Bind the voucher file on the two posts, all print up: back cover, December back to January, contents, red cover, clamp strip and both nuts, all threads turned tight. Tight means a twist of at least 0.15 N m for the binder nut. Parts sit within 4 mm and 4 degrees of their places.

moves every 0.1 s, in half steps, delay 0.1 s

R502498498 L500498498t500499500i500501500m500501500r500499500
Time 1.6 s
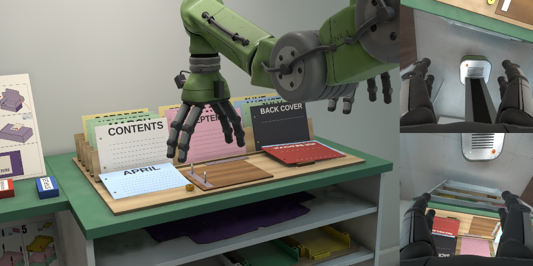C515 R579556502500600500421500438126t518426647i518574647m482574647r482426647e628519448 L496572479500600500579500562126t518574647i518426647m482426647r482574647e534525413

R500498504t500506500i500494500m500494500r500506500 L500498496500498500500t500494500i500506500m500506500r500494500
R497500512t500512500i500489500m500489500r500511500 L498496494502492500500t500488500i500512500m500512500r500488500
R491500530t500511500i500489500m500489500r500511500 L495494488504484498500t500489500i500511500m500511500r500489500
R486500547t500509499i500490499m500490499r500510499e468508539 L489492483506476496500t500491500i500511500m500511500r500489500e500500494
R481498567t500506500i500489500m500489500r500511500e477506527 L483490477506468496500t500494500i500511500m500511500r500489500e499508484
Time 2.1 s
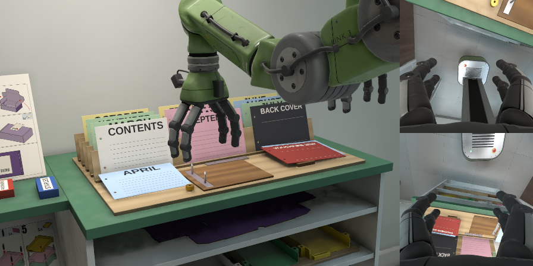C515 R578556506500600500421500438108t518438647i518562647m482562647r482438647e626519450 L495571477501600502574498568107t518562647i518438647m482438647r482562647e534525412

R476498581t500505500i500489500m500489500r500511500 L481490475508462494500t500495500i500511500m500511500r500489500e501510482
R476496583t500505500i500488500m500488500r500512500 L481488473508460494500t500495500i500511500m500511500r500489500
R478496575t500507500i500489500m500489500r500511500 L481488473508462494500t500493500i500511500m500511500r500489500
R485498555t500508500i500489500m500489500r500511500 L481488473508462496500t500492500i500511500m500511500r500489500
R490498536t500508500i500488500m500488500r500512500 L483488473508462496500t500492500i500511500m500511500r500488500
